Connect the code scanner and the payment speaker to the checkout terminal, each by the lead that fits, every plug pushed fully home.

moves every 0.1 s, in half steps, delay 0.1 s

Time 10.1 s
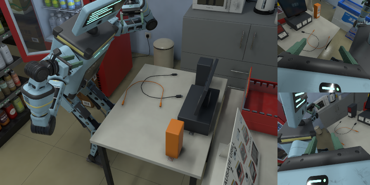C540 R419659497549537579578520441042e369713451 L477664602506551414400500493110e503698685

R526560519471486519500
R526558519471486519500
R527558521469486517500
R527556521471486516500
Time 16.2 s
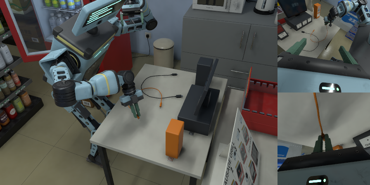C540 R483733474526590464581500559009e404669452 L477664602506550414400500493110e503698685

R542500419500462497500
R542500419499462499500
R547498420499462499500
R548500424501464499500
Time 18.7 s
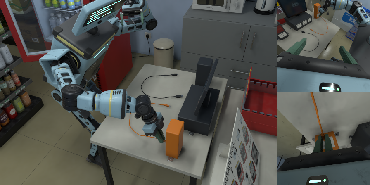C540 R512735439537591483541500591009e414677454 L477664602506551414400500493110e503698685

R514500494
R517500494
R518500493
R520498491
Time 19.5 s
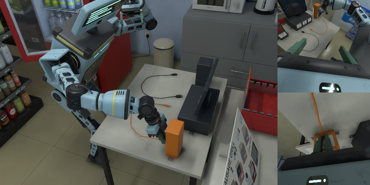C540 R514735438536592483541501591009e418677456 L477664602506550414400500493110e503698685

R506498497
R501498499
R500498500
R500498500500500497514
hold
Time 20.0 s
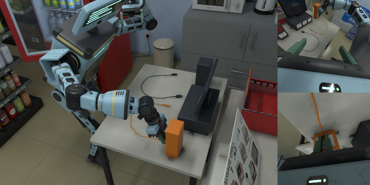C540 R514735438537591483541500591009e417677455 L477664602506551414400500493110e503698685

R500500500500500500500
R500500500
hold
hold
R489486506500500500519
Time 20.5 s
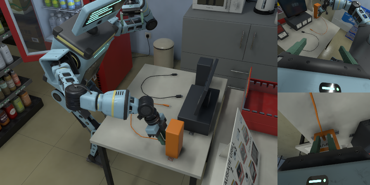C540 R514735438537591483541500591023e417677455 L477664602506551414400500493110e503698685

R479472519
R475458546
R477456573500498500500
R495468595e496470504
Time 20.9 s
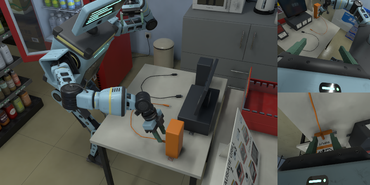C540 R510728445538591483541500591042e411673454 L477664602506551414400500493110e503698685

R512488606500498500500e520476514
R523500611497496500500e536482521
R526506611e544484526
R526504611
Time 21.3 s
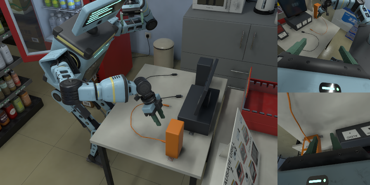C540 R512726467538591482539501592042e417668458 L477664602506551414400500493110e503697685

R526504608500498500500
R527504610499496499500
R526506611
R524510607500498500500e557488550
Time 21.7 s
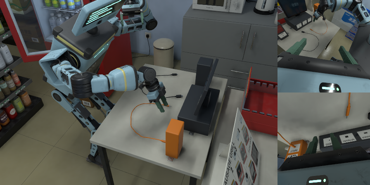C540 R518727491539590482537502593042e429666466 L477664602506551414400500493110e503697685

R523516600500496500500e555494550
R515522568
R506526534
R503518511
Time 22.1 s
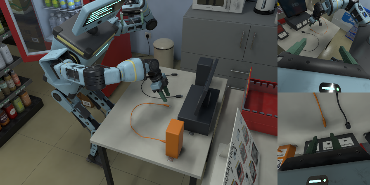C540 R522731509540590483536502593042e438667474 L477664602506550414400500493110e503698685

R501508504
R501502501499500499500
hold
R500500500
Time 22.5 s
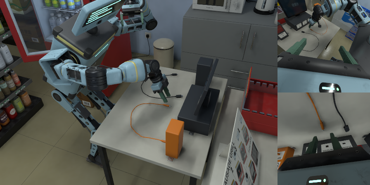C540 R522733510540590482536502593042e439667474 L477664602506551414400500493110e503698685

hold
hold
R496516501
R494532503
R493544502
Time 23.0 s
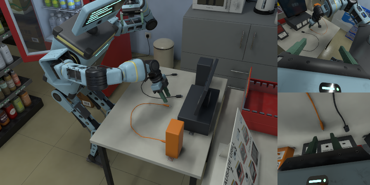C540 R521735510540590482536502593042e439669474 L477664602506550414400500493110e503698685

R494546503500500497487
R496540501
R499528499
R501516499
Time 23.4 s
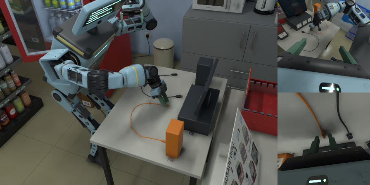C540 R520744510541589482536502593029e440673473 L477664602506551414400500493110e503698685

R500510500
hold
hold
R500500500500500500471
hold
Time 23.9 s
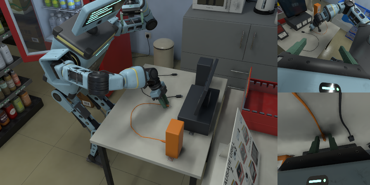C540 R521745510542589482536502593029e440673473 L477664602506550414400500493110e503698685

hold
hold
hold
hold
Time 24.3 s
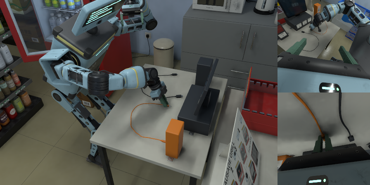C540 R520745510542589482536502593009e440673473 L477664602506550414400500493110e503698685

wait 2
R500486500
R500470497
R498450482
R495442459
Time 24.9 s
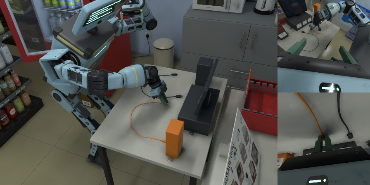C540 R520740509542589482536502593010e438671472 L477664602506550414400500493110e503698685

R493456435500502500500e463476472
R494480419
R507498415
R520506419500502500500
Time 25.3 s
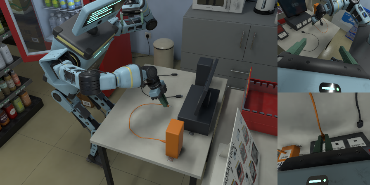C540 R520734493541589482537502593010e430669466 L477664602506550414400500493110e503698685

R525508446
R522508474
R517504491
R508502497
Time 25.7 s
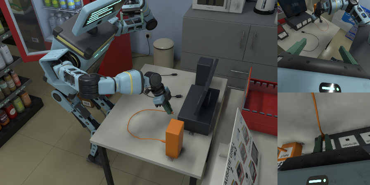C540 R525735485541589482537502593010e431671466 L477664602506550414400500493110e503697685

R503500497
hold
hold
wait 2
R506502500
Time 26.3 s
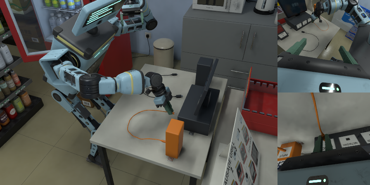C540 R525735485541589482537502593010e432671466 L477664602506550414400500493110e503698685

R513502498
R515502495
R515500495
R513500496
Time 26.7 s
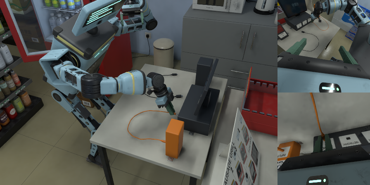C540 R528735484541589482537502593010e434672468 L477664602506551414400500493110e503698685

R510500496
R511500494
R513500496
R513500493
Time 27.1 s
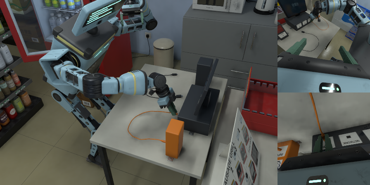C540 R530735483541590482537502593010e435673469 L477664602506550414400500493110e503698685

R515500493
R517502491
R518502490
R521502487
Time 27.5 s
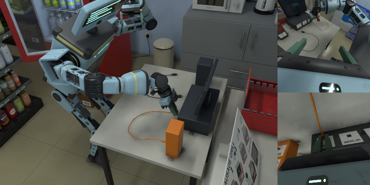C540 R532735483540590482537502593010e437674470 L476664602506550414400500493110e503698685

R521502487
hold
R517502488
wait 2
R510500493
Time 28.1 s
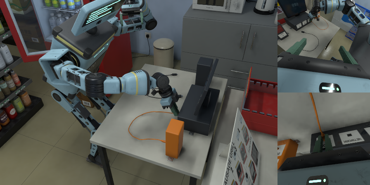C540 R533735482539590482537502593010e438674471 L476664602506550414400500493110e503698685

R503500497
R501500499
R500498500500500497514
hold
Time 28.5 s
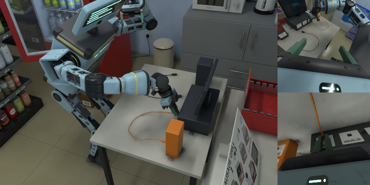C540 R533735482541590482537502593010e437674470 L477664602506551414400500493110e503698685

hold
hold
hold
hold
R490488504500500500518
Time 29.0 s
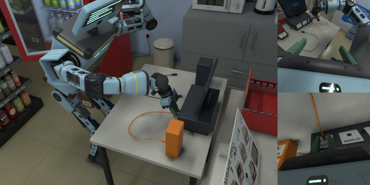C540 R533735482541589482537502593024e436674470 L477664602506550414400500493110e503698685

R480474517
R480460544500492500500e492468500
R486456572500482500500
R506470592500476500500
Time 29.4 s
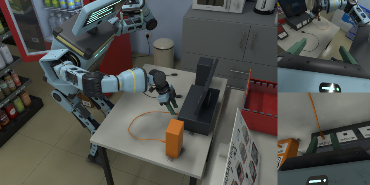C540 R529729489542589483533502594042e434668469 L477664601506551414400500493110e503698685

R527490601500474500500
R539502604500472500500
R540506603500472500500
R540512600501474499500
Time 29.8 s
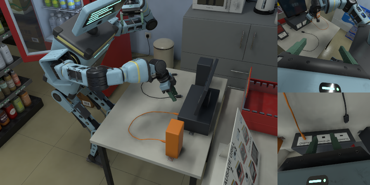C540 R536727513544589493511502599042e444669479 L477664602506551414400500493110e503697685

R537518591500476497500e541512553
R525524563500482497500
R513524532500488500500
R504520510500494500500
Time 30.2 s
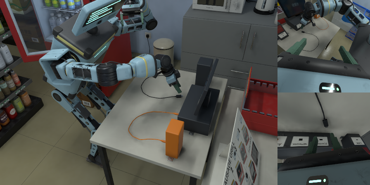C540 R541732527545589499498502600042e450672487 L477664602506551414400500493110e503698685

R501508504
hold
hold
hold
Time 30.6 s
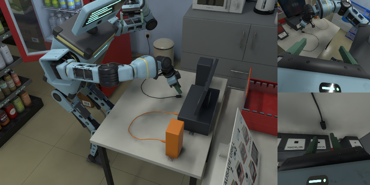C540 R541733528546589499497502600042e450673488 L477664602506551414400500493110e503698685

hold
R497516503
R494532506
R494548506
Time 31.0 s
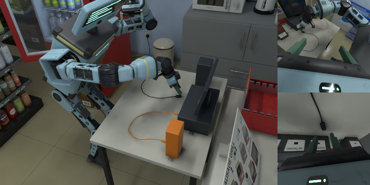C540 R541736529546589500497502600042e451675487 L477664602506550414400500493110e503698685

R496552504500500500494
R497544503
R499528501
R500516500
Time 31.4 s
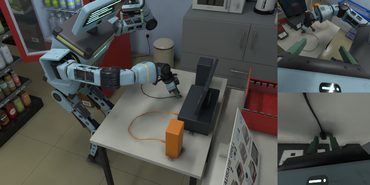C540 R540745529546589500497502600036e451679488 L477664602506551414400500493110e503698685

R500510500
hold
hold
R500508500501500501464
hold
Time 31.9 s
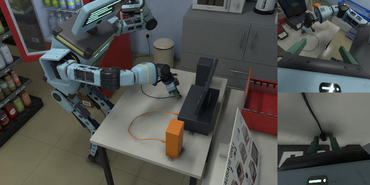C540 R540745529546589500497502600035e451679488 L477664602506550414400500493110e503698685

R500508500
hold
hold
hold
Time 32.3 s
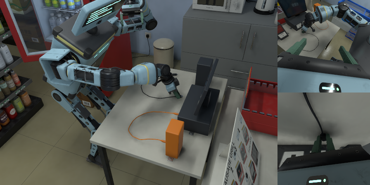C540 R540745529546589500497502600017e451679487 L477664602506551414400500493110e503698685

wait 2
R500494503500502500500
R500482503500504500500
R503470500500516500500
R500466497501528501500
R500466494501532501500
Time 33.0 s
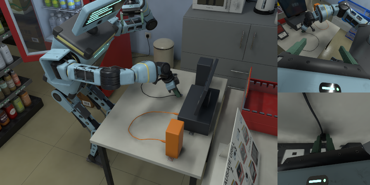C540 R540741529546589496505502600017e452676489 L477664602506551414400500493110e503697685

R501468493499532501500
R505472489499534501500
R510480484500532500500
R512494484500520500500
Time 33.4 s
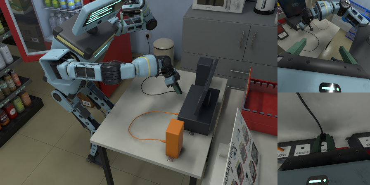C540 R541734526543589484532502595017e453672493 L477664602506550414400500493110e503697685

R515504484500508500500
R511508488
R507506496500502500500
hold
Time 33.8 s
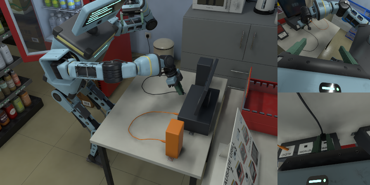C540 R544735524542589482536502593017e454674495 L477664602506551414400500493110e503698685

R500500500
hold
hold
hold
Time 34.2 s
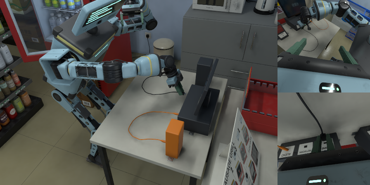C540 R544735524542589482537502593017e454674495 L477664602506551414400500493110e503698685

R504500496
R510500493
R511500494501500501500
R511500494
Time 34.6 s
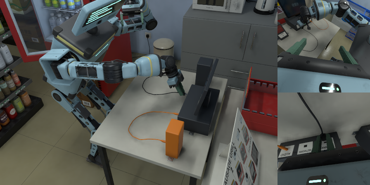C540 R545735523541589482537502593017e455675496 L477664602506551414400500493110e503698685

R511498494
R511500494
R513500496
R513500496
